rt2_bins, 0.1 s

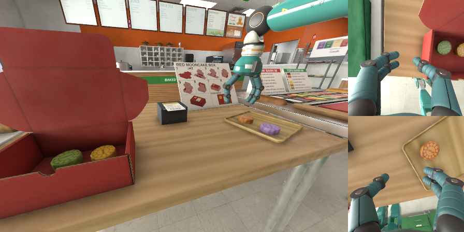R 538 -394 121, 7 0 -100, -25 -97 -1, 74, tips 0 -46 145, 12 45 146, -12 45 147. L 455 317 143, 31 0 -95, 1 -100 0, 29, tips 0 24 146, 12 -22 146, -12 -22 146. Base. Head -17 22. Camera 197 -27 227, 89 -27 -38, -30 -96 0

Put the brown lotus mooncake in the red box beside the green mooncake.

0 131 108 124 127 130 126 106 128 128 128 128 128 128 128 128 128 128 128 128 128 128 128 196 128 128 128 128 128 128 128 128 128 128 128 128 128 128
